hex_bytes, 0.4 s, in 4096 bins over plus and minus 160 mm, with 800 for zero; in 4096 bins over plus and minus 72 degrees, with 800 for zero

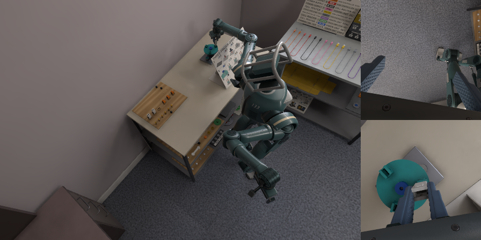R 93 1375 1579, -8 96 26, 94 -1 34, 22. L 219 1170 266, 0 100 0, -34 0 94, 110. Base. Camera 1548, -13 85 50, 99 15 0

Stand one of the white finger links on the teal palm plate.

7F480C820800800800E49800800800800800800000800800800
